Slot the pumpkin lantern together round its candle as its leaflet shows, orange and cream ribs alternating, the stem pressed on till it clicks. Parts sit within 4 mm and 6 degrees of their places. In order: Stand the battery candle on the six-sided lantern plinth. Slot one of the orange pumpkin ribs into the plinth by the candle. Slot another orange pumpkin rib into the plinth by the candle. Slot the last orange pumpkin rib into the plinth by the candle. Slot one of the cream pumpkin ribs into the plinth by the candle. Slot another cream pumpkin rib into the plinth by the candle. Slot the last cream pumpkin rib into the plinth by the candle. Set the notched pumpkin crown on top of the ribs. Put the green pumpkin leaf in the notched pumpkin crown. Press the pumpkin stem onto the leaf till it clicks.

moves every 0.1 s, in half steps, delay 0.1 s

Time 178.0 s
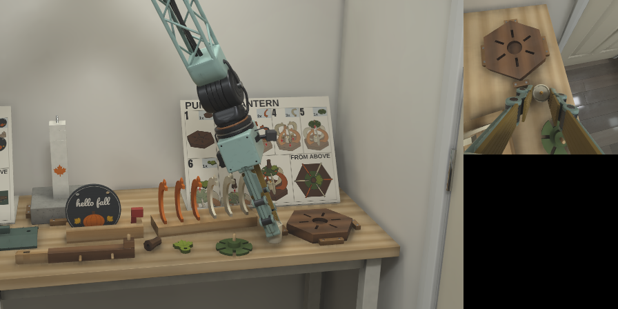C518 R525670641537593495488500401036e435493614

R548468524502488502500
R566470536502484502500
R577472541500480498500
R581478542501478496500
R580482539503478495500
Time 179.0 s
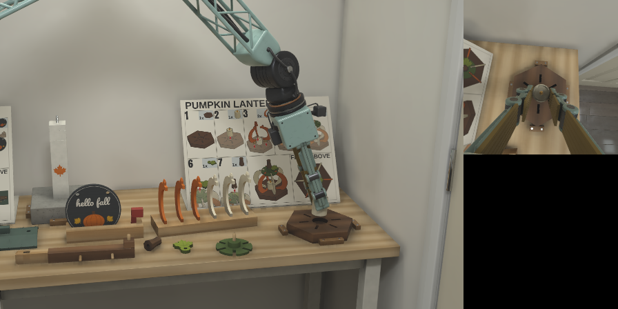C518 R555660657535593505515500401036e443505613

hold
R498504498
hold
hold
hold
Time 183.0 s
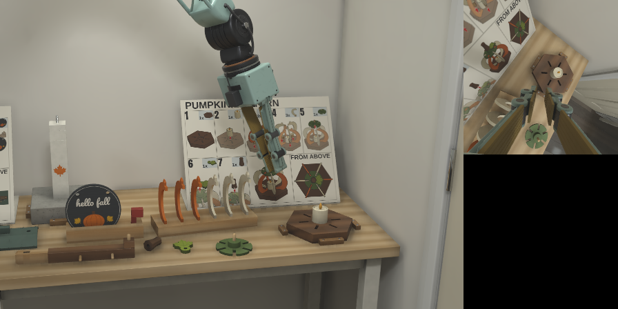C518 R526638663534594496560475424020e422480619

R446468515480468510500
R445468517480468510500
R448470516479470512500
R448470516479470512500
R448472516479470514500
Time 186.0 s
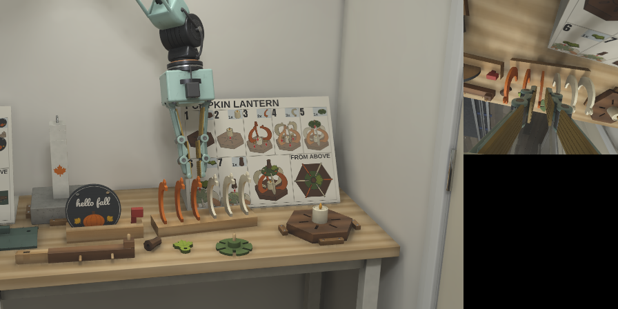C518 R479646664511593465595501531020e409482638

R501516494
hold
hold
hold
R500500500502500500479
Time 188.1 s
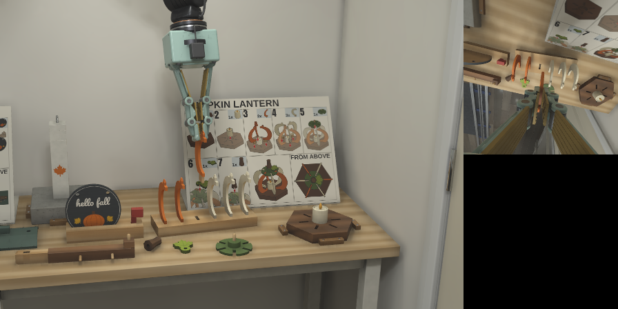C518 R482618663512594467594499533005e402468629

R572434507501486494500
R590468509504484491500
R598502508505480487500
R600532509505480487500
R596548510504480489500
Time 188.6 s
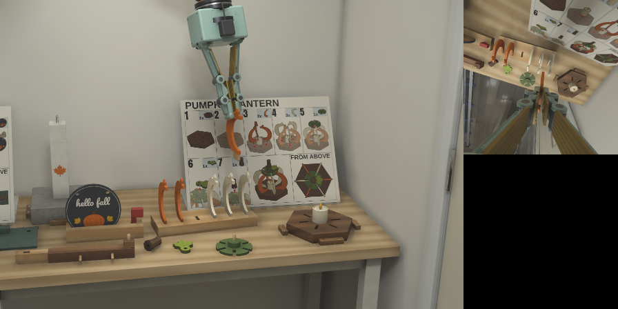C518 R503608665520594472589494546005e406468625

R592558509502482492500
R588562508499484496500
R586564508496484499500
R584566507495484503500
R586568508495486503500
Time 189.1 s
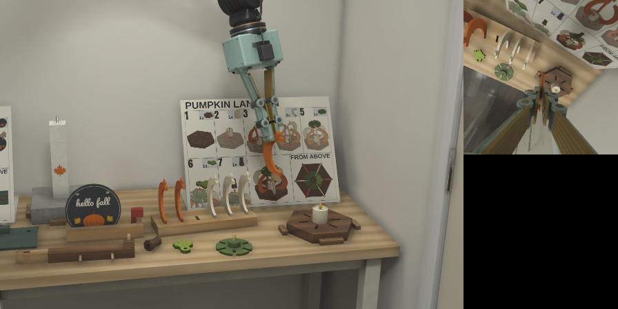C518 R527624668523594474581496558005e421486628

R582566507496486501500
R570562507498488500500
R556556504499490496500
R535544501501492496500
R514532501
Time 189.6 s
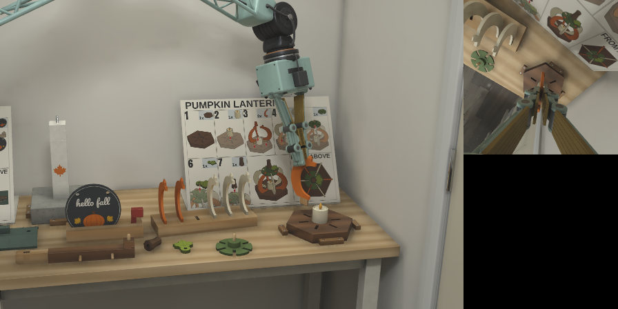C518 R545639670522594473575502566005e436512632

R506518501
R502510500
R500506500
hold
hold
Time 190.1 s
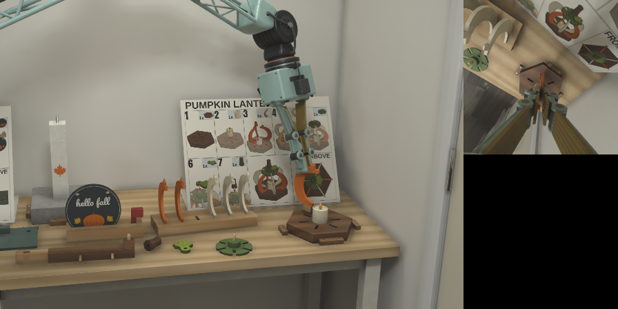C518 R546643670523594474574500567005e437515632

hold
R498502498
R498506498498498498500
R498508500
R500508500
R500510500
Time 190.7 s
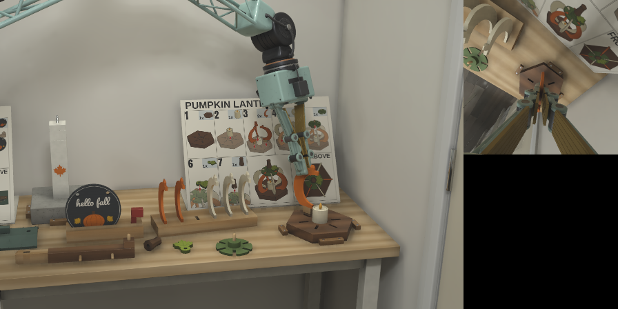C518 R546644670524593474574500568005e437514632

R500516500
R500518500
R500520500
R500518500
R500516500
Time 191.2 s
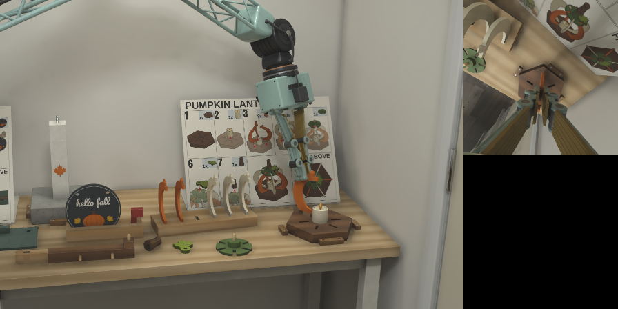C518 R546648670524593474574500568005e438517633

R500510500
hold
hold
R500502500500500500515
hold
hold
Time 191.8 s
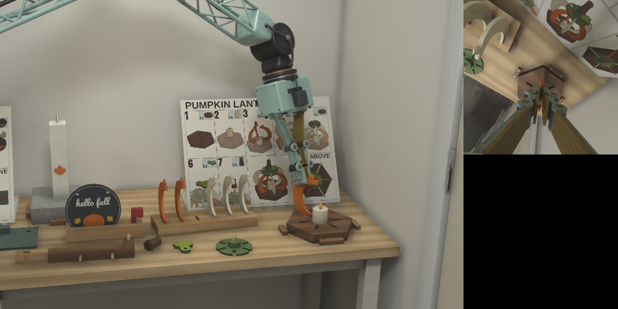C518 R546650670525593473574500568005e438518633

hold
hold
hold
hold
hold
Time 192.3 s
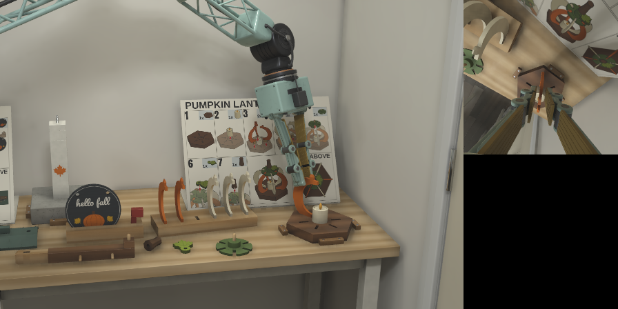C518 R546650670525593473574500568021e438518633

R497486504
R491470506502500500500
R472450508506502501500
R454444507510506502500
R437452499518508502500
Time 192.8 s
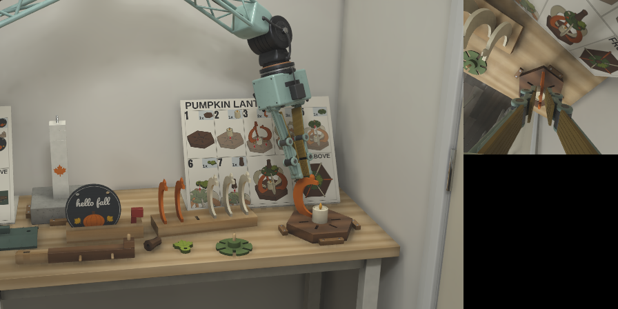C518 R542643671524594476574498567021e433507632

R427468489524508501500
R422478482529508498500
R418484481533510499500
R413490476535510499500
R410496473536510503500
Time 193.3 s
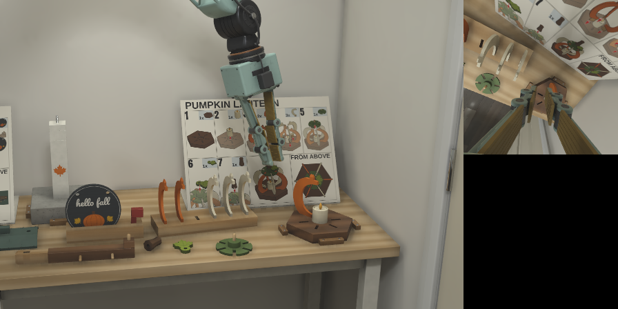C518 R523636668527596495578481559021e423482622

R412498473533510509500
R422500473525510517500
R426502474522510523500
R422504473518510530500
R417504475515510536500
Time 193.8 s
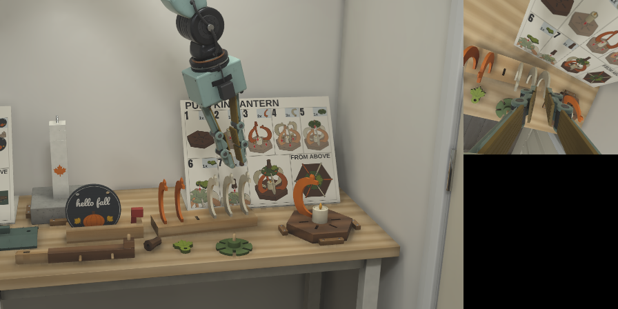C518 R500636662523596518585471545021e414465608

R417506478514508540500
R417508478512508539500
R424508480513506533500
R434512484513506527500
R451514490510504520500
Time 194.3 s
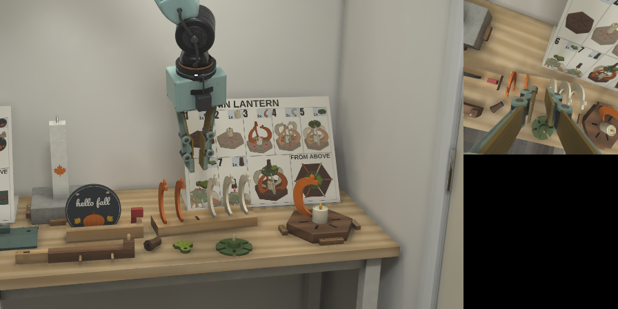C518 R478637655498596529594492534021e416462599

R470514496507502514500
R488510500
hold
hold
hold
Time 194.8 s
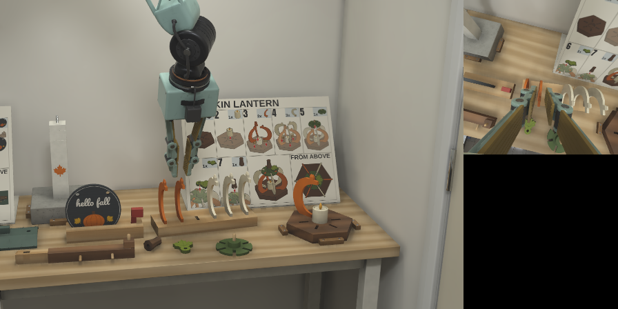C518 R471639654490594534595499531021e418463597

R499510504500500502500
R496520509
R495534515500500502500
R494540517
R497538514
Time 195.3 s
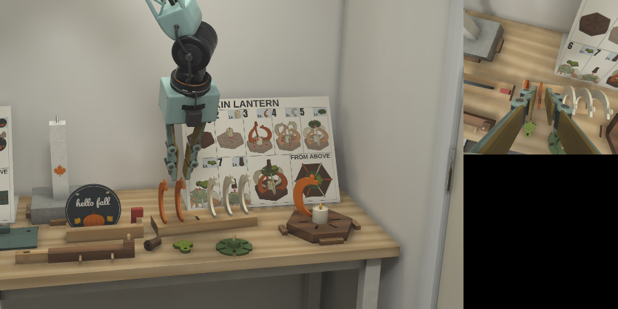C518 R470643655488594533595501531021e420466599

R496530509
R496520507
R499514506
R500508502
hold
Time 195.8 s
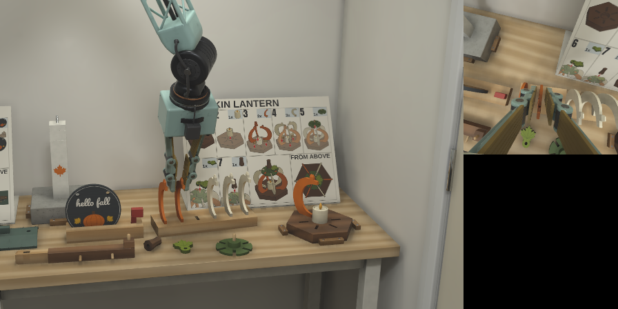C518 R469651658488594533595501531021e424471603

hold
R500500500500500500479
hold
hold
hold
hold
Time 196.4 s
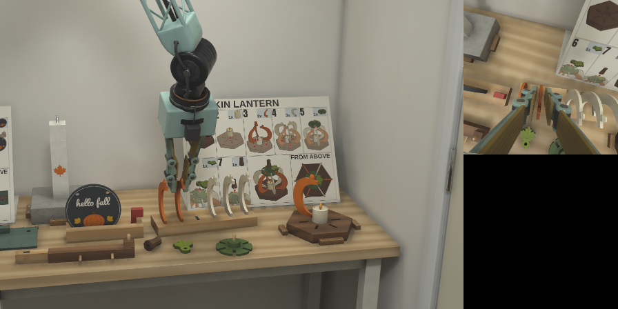C518 R469651658488594533595501531012e424472603

hold
hold
hold
R500484500
R500464500
R502438500500502500500
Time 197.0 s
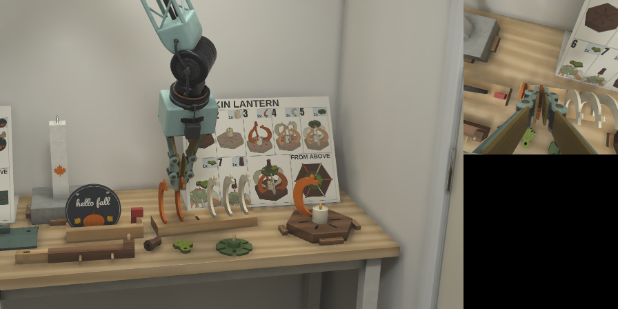C518 R469649658488593534595501531005e423471603

R510418502498504502500
R524408501495510503500
R541408500495518503500
R559416502494526501500
R571426503494532499500
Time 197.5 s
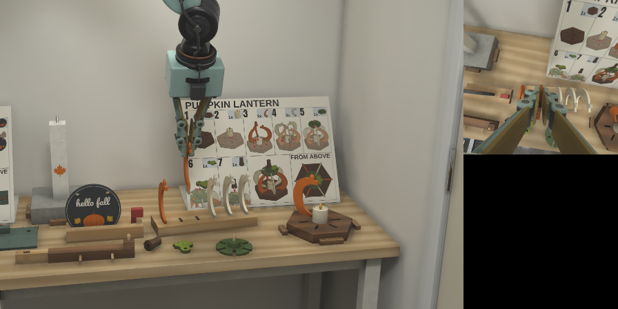C518 R476626658491594532598502520005e413459598

R577442504495536497500
R579454502497536495500
R577462502497536493500
R577470502500538492500
R577476502500538492500
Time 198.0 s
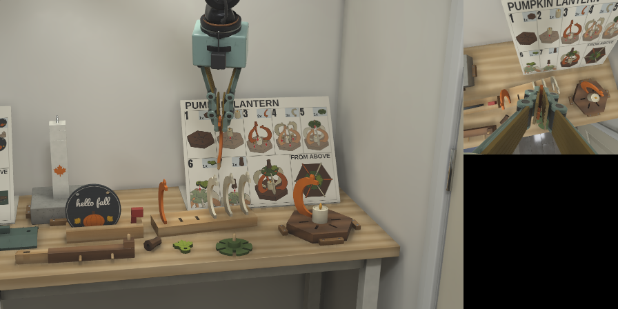C518 R496612659503596529599501488005e411457596

R579478502500538492500
R579482502500538492500
R579486502502538492500
R579488502501538494500
R580488500501538494500
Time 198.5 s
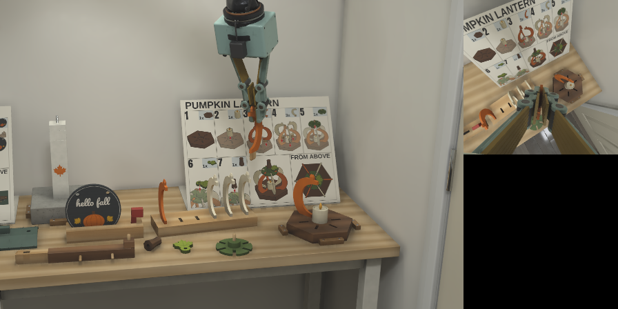C518 R520606660517595525587497451005e416461597

R582494501501538496500
R581498503501538496500
R581502503501538496500
R579506502501538496500
R580514500501538496500
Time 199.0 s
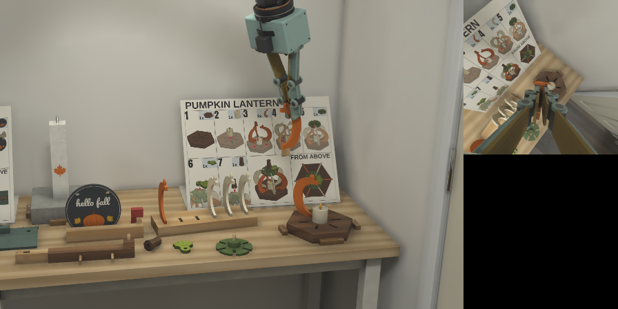C518 R541605660524595518565498424005e425472601

R581522503501538496500
R581534503501538496500
R579548502503536495500
R573568501504534493500
R565582501504530491500
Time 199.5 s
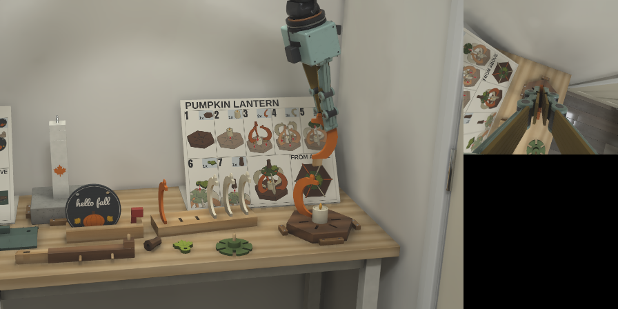C518 R560614661528596511538499407005e436487605

R553596503502524490500
R536600501502516490500
R520594500502510492500
R508578500
R502558500501502496500
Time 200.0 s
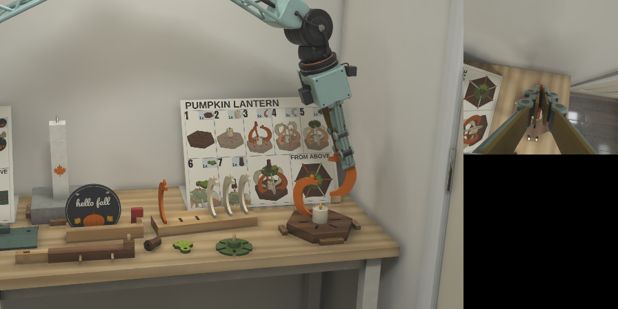C518 R571640661533594507522500402005e446508611

R500540500
R500518500
R500510500
hold
hold
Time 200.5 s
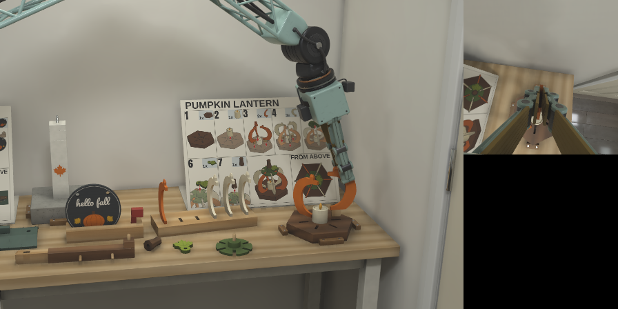C518 R571645661534594507521500402005e447511611

R500502498
hold
hold
hold
R500504500502500500500
R500508500
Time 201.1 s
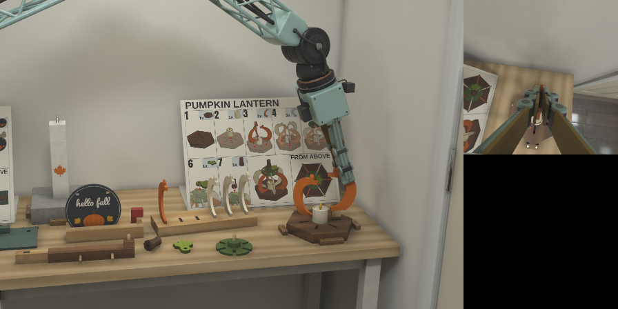C518 R571646661534594507521500402005e447511611

R500514500
R500516502
R500516500
R498516500
R498516500
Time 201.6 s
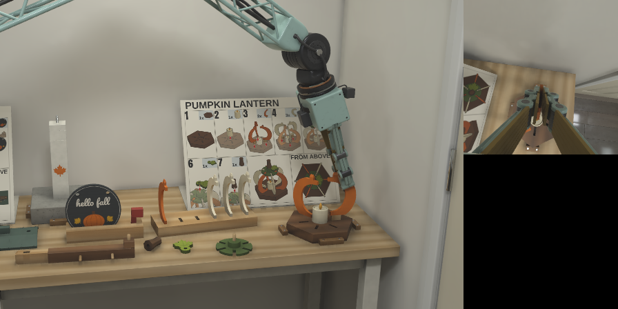C518 R571649661534594508521500402005e448513611

R500514500
R500508500
hold
hold
R500500500500500500515
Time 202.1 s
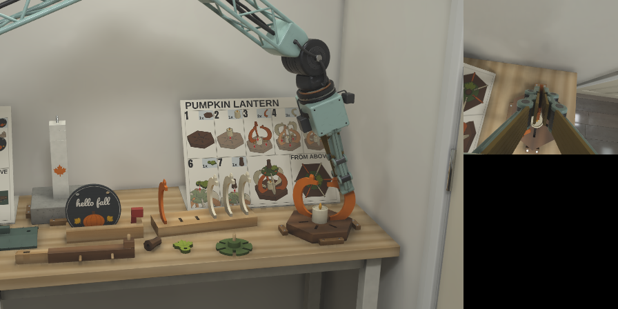C518 R571652661534594508521501402005e449514611

hold
hold
hold
hold
hold
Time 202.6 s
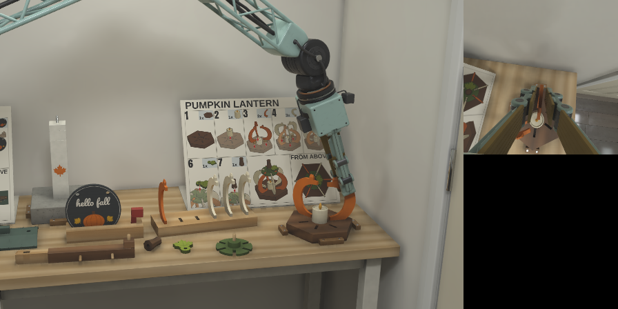C518 R571652661534594508521501402021e449514611

R494488499
R488470500
R474446497500502500500
R458434495500506502500
R436434495501516504500
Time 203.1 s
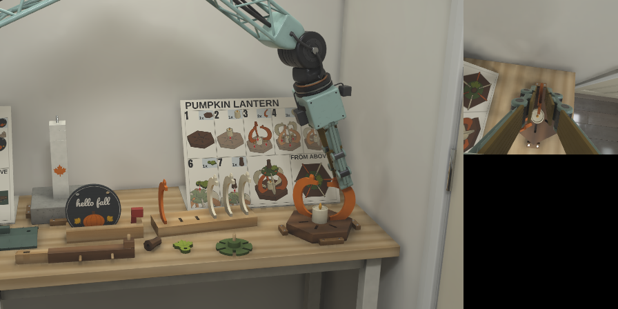C518 R567644660535593508520501402021e444503610

R419442495501524506500
R409458497500530508500
R404470500500534508500
R402480502500534508500
R402486502501536506500
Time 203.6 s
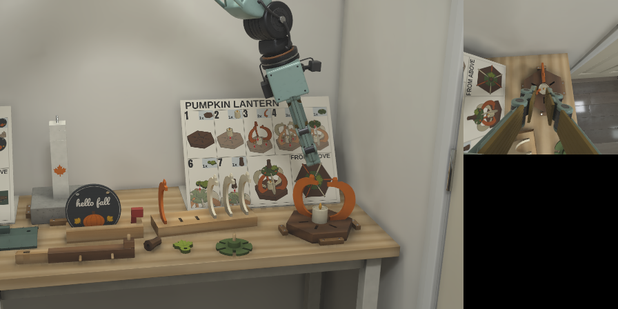C518 R546632660534594503498504400021e431486611

R403494502501536506500
R407498503501536506500
R410500502500538508500
R410502502498538508500
R411506504498536508500
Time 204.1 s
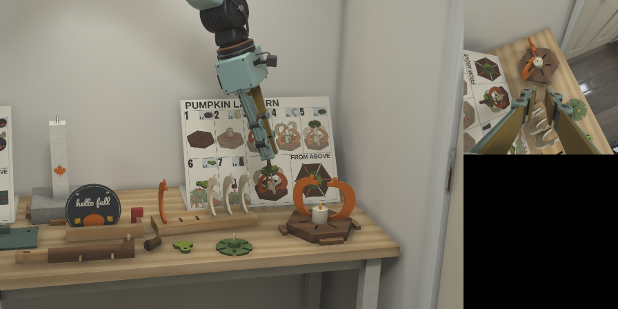C518 R518630660531595495462508408021e415471617

R409508504496536507500
R412506502496536507500
R412506502496536507500
R414508502494538507500
R414510502492538507500
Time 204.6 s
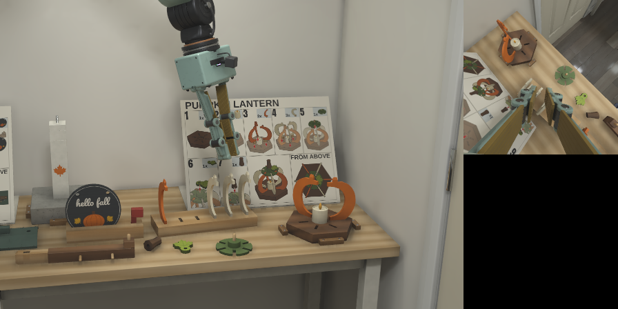C518 R496631661526596486436506423021e407467622

R414510502492536507500
R414510500492536507500
R414510502493536505500
R416512501493536503500
R424512501493532503500
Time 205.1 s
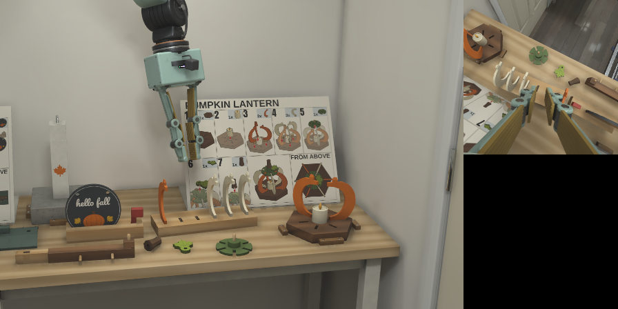C518 R470634661516595473412502452021e398466631

R439514499493526503500
R458514497493518503500
R474512497496512501500
R488510498
hold
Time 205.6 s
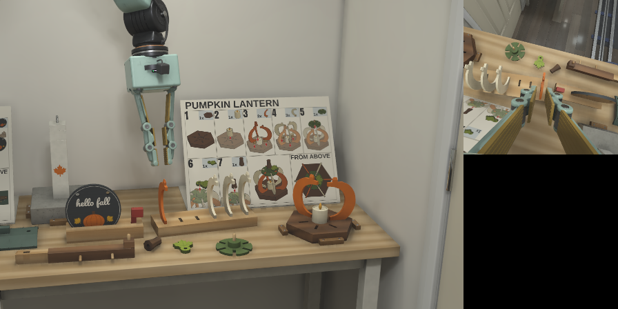C518 R457637661512594467405501469021e395467635

R500500500
hold
R500502500
R501510496
R504520493
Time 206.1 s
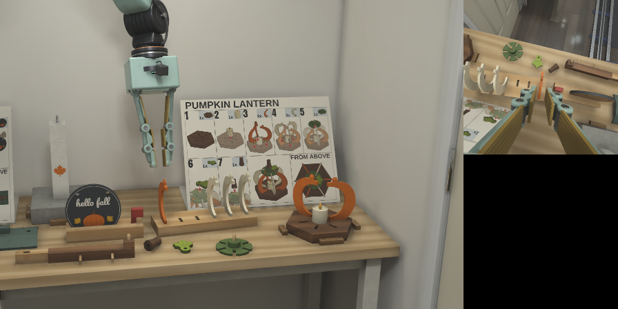C518 R457637661511594467405500469021e396467635

R504532489502500502500
R505542485
R505540485
R502532488
R502522492
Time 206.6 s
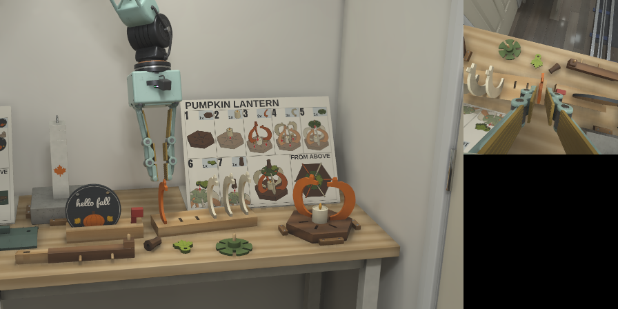C518 R458646658510594467405499469021e400472636

R503516495
hold
hold
hold
R500500500500500500479
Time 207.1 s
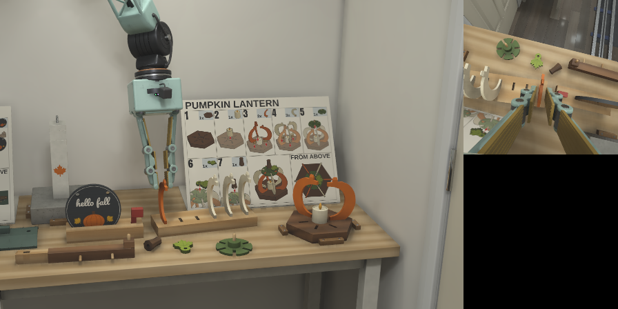C518 R459649656510594467405499469021e402474636

hold
hold
hold
hold
hold
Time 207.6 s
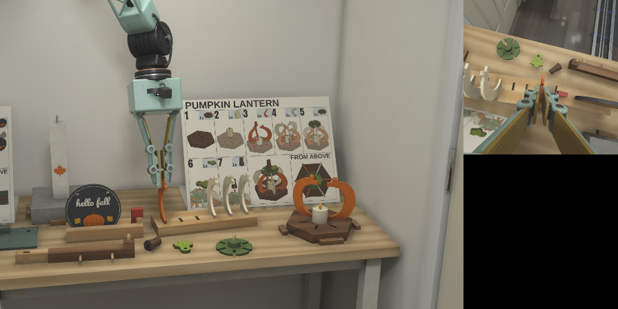C518 R459650656510594467405499469005e402474636

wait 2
R500484502
R500464500
R502436498500498500500
R507418497500496502500
R517404497501488504500
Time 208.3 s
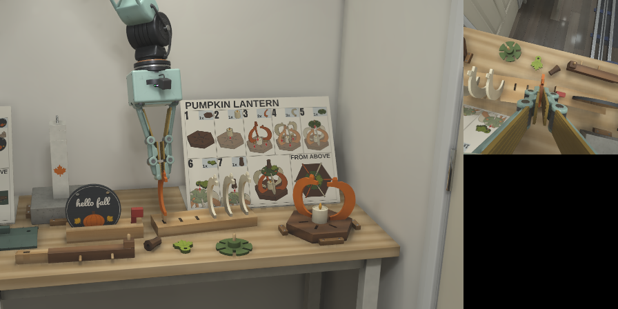C518 R459642656511594468405500468005e399468633

R531404496503478507500
R540420492504472509500
R547442491504468509500
R551464492505464505500
R549476492508464502500
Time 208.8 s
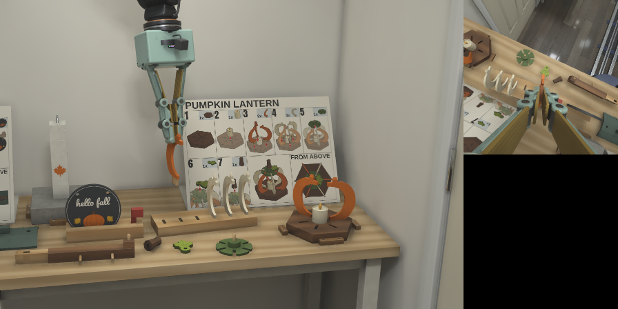C518 R468619655511596474415496448005e394456621

R549484492508462500500
R547488491509462498500
R546496493509464498500
R546498493509464496500
R546502493507464495500
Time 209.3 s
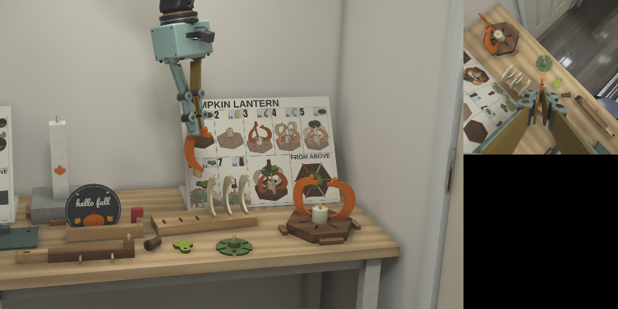C518 R481615653517597485438499422005e397454613

R547504491508464493500
R546508493508464493500
R547510491506464493500
R547512491504462493500
R546512493504462493500
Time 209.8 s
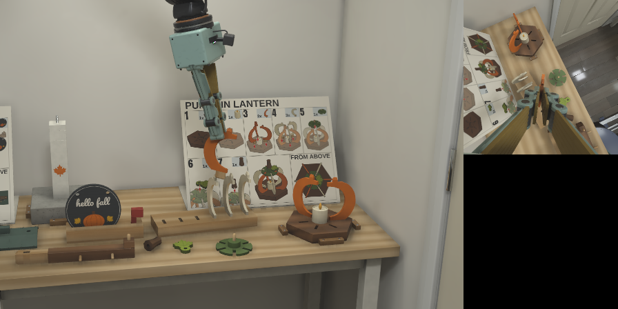C518 R494616651523597498469505405005e401454606

R549514492503464495500
R549516492503464495500
R549518492503464495500
R547518491503462496500
R548520494501462496500
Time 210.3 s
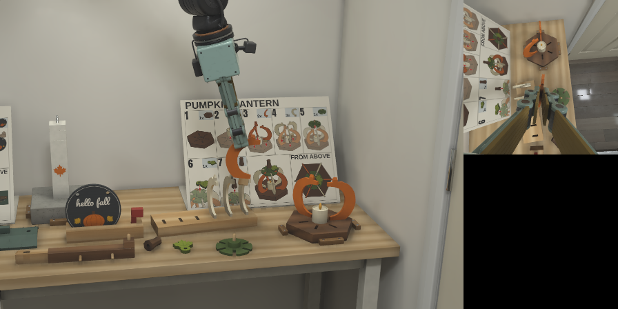C518 R507621649526596508504508400005e410458601

R548520494500464498500
R549518492500464498500
R549520492500462498500
R547520491500462498500
R548518494500464498500
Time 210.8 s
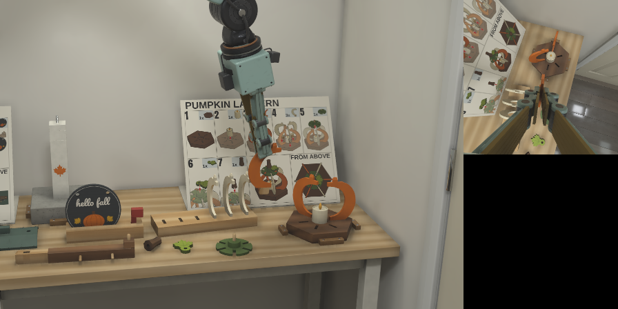C518 R520626647522596516539507408005e421466597

R549520492500464498500
R548522494500462498500
R546522493503462496500
R547520491503464496500
R549522492503464495500
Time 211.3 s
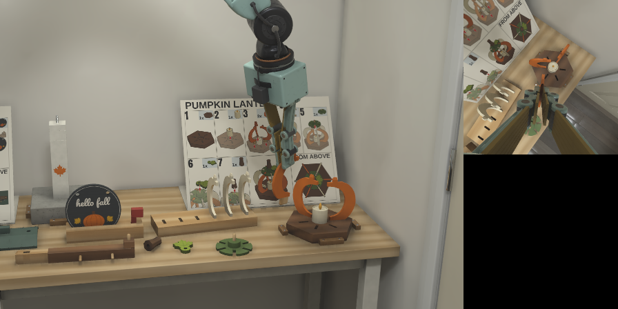C518 R533631646515596522569506428005e433478594

R549522492503464495500
R548524494506464493500
R546524493506466491500
R542524493506470489500
R534522495506476489500
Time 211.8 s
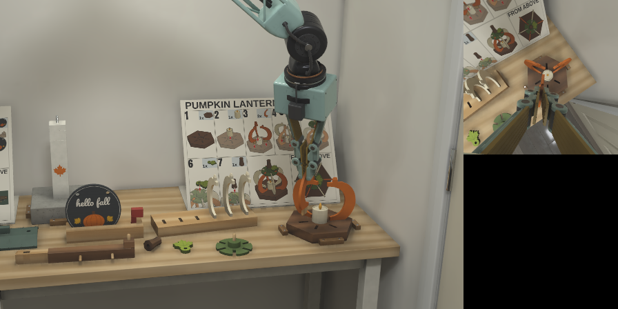C518 R548638643509595530591504459005e446494589

R521524496504484493500
R511522498503492496500
R504516499
R502508500
hold
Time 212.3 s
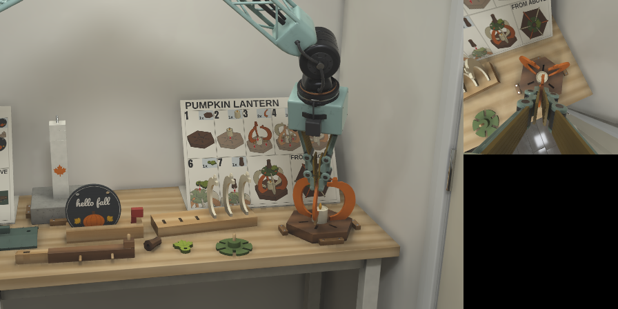C518 R552643643509594533595501470005e449499588

R498502500
hold
hold
hold
R502502500498500498500
R502504502
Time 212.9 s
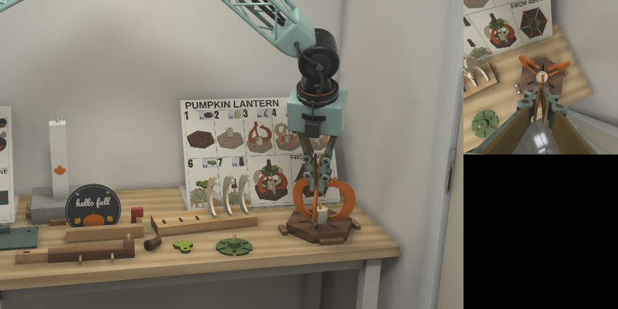C518 R552644642510594533595501469005e449499588

R500506502
R500508500
R500512500
R500514500
R500514500
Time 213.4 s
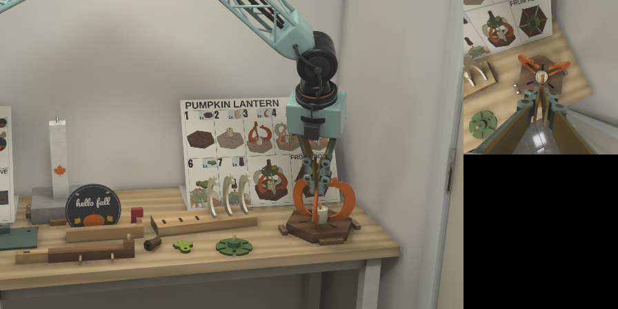C518 R552646643510594532595500469005e450499588

R500514498
R500516500
R500514500
R500508500
hold
